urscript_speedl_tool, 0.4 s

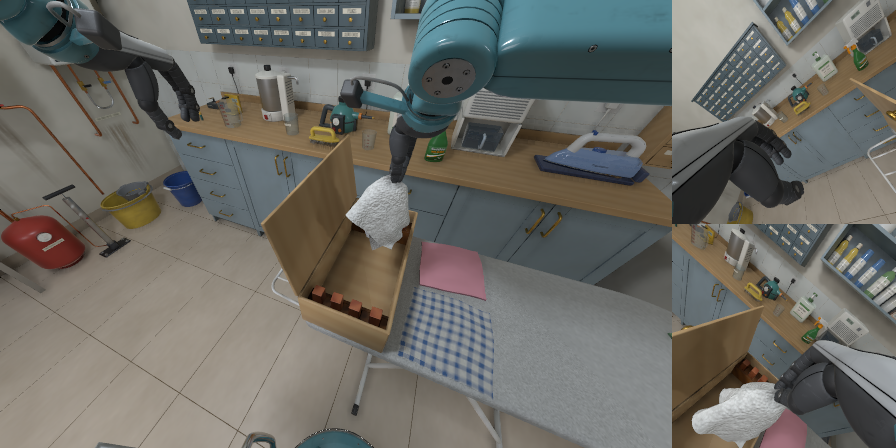R 104 212 355, -8 100 3, 32 0 95, 0, tips 12 45 122, 17 57 126, 4 49 123. L -256 130 389, 3 98 20, -9 20 -98, 36, tips 15 -21 124, 21 -72 126, 4 -72 125. Base. Head 6 43. Camera 1397, 0 68 73, 100 0 0

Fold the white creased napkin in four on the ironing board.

speedl(in_tool([0.000, 0.000, 0.000, 0.00, 0.00, 0.00]), a=5) # right
rq_move(255) # right
set_thumb([0.000, 0.000, 0.000]) # right
set_index([0.000, 0.000, 0.000]) # right
set_middle([0.000, 0.000, 0.000]) # right
speedl(in_tool([0.000, 0.000, 0.000, 0.00, 0.00, 0.00]), a=5) # left
rq_move(159) # left
set_thumb([0.000, 0.000, 0.000]) # left
set_index([0.000, 0.000, 0.000]) # left
set_middle([0.000, 0.000, 0.000]) # left
set_base([-0.008, -0.015, -0.018])
set_head([0.00, 0.00])
